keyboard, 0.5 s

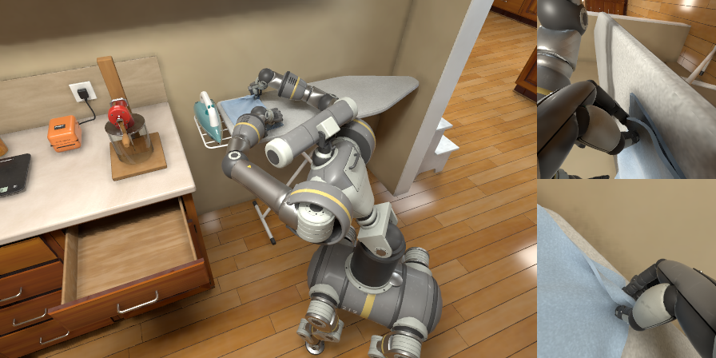R -74 862 1442, -5 99 9, -43 -10 89, 0, tips 13 36 103, 19 48 106, 3 47 105, -11 43 103, -24 45 92. L 16 868 1235, -21 74 64, -93 5 -37, 0, tips 12 -31 104, 14 -46 106, 6 -37 54, -9 -36 47, -18 -35 43. Camera 1768, 0 71 71, 100 0 0

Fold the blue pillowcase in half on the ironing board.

R> z49 thumb -1 -26 3 index 0 20 1 middle 0 16 0 ring 0 20 0 little 2 20 -2 L> z35 thumb 0 23 2 index -1 -25 1 middle 0 0 5 ring 0 2 8 little 1 2 5
